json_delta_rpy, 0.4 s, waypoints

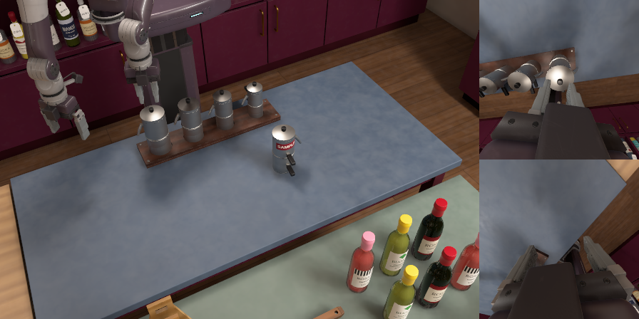R 353 -431 1033, 1 0 -100, -71 -71 0, 94. L 360 -182 1064, 1 0 -100, -34 -94 0, 34. Base. Camera 1518 -376 1972, -64 26 -73, 43 90 -5

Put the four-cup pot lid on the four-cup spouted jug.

{"right": {"position": {"x": -0.3, "y": -0.9, "z": -0.3}, "rotation": {"roll": -0.1, "pitch": -0.2, "yaw": 0.3}}, "left": {"position": {"x": 22.4, "y": 0.5, "z": 19.7}, "rotation": {"roll": 0.1, "pitch": 0.3, "yaw": -0.1}}, "base": {"forward": -0.1, "left": 0.0, "turn_left": 0.0}}
